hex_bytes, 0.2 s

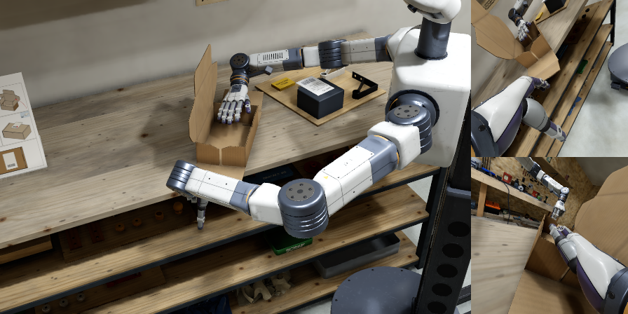R -10 1103 1619, 9 86 -50, -29 -46 -84, 29, tips 56 104 74, 27 143 97, 4 153 102, -18 145 97, -39 122 86. L -119 1077 1173, 1 100 -1, -15 -1 -99, 96, tips 15 12 123, 23 -106 124, 6 -106 125, -10 -40 66, -21 -39 60. Base. Camera 1121, -2 61 79, 100 3 0

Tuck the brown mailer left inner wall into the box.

800800800800800800B098008008008008008008008008008008008007F68087EC8037FB8AF800800800000800800800800800800800800800800800800800800800800800800
